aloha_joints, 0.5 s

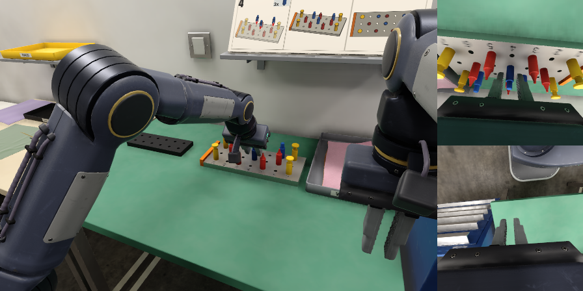R joints 14 -15 21 108 -14 88 7, 285 -254 172, 0 0 -100, 0 100 0, 13. L joints -54 54 -51 80 14 33 11, 634 27 52, 57 0 -82, 0 100 0, 24. Torso joints 390. Base. Camera 4 -190 451, 77 40 -49, 43 -90 -7
[-0.948, 0.935, -0.885, 1.394, 0.248, 0.574, 0.198, 0.22, 0.248, -0.267, 0.373, 1.889, -0.249, 1.541, 0.128, 0.12, 0.390, 0.000, 0.000, 0.000]

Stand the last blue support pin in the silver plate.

[-1.070, 0.838, -0.957, 1.451, 0.198, 0.649, 0.232, 0.22, 0.248, -0.264, 0.373, 1.886, -0.249, 1.542, 0.127, 0.23, 0.390, 0.000, 0.000, 0.000]
